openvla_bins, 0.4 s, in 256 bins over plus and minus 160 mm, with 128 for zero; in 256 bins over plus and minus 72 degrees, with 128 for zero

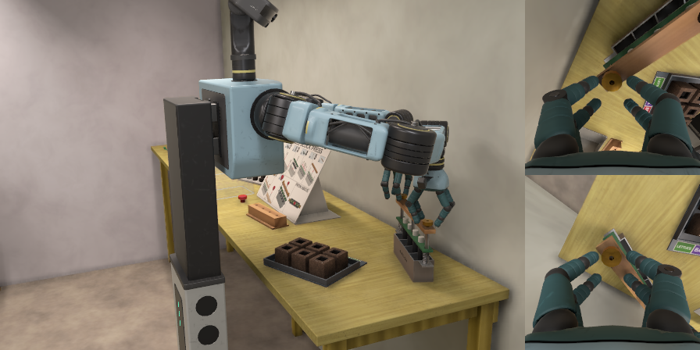R 433 112 1312, 3 97 24, -84 -10 54, 36, tips 18 -26 131, 19 26 131, -19 25 131, -19 -25 131. L 408 56 1541, 4 97 24, -60 22 -77, 36, tips 19 26 131, 19 -26 131, -19 -25 131, -19 25 131. Base. Camera 622, -4 -97 -24

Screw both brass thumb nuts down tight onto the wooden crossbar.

117 128 128 125 53 109 82 128 128 128 128 128 128 128 128 128 128 128 128 127 130 116 125 46 108 82 128 128 128 128 128 128 128 128 128 128 128 128 128 128 128
